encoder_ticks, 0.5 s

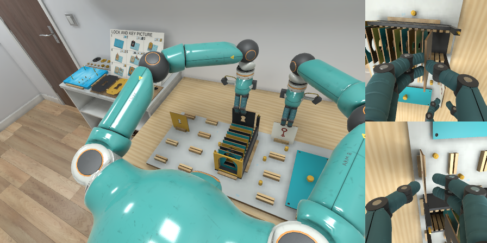R joints 110 44 -91 62 109 -87 -141, 590 -154 150, -10 0 -99, -99 0 10, 18, tips 0 -18 145, 12 17 147, -12 17 147. L joints 124 33 -97 65 -59 85 55, 534 10 209, -10 0 -99, 99 1 -10, 0, tips 0 6 143, 12 -8 145, -12 -7 145. Torso joints 449. Base. Camera -70 -161 798, 56 43 -71, 47 -87 -16
3303,2551,1017,2751,3292,1055,440,18,0,-18,145,12,17,147,-12,17,147,3456,2419,949,2792,1377,3021,2668,0,0,6,143,12,-8,145,-12,-7,145,449,0,0,2048

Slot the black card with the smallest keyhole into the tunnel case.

3303,2551,1017,2751,3292,1055,440,18,0,-17,145,12,17,146,-12,18,146,3452,2418,950,2802,1372,3015,2659,0,0,-16,130,12,12,135,-12,14,133,449,0,0,2048
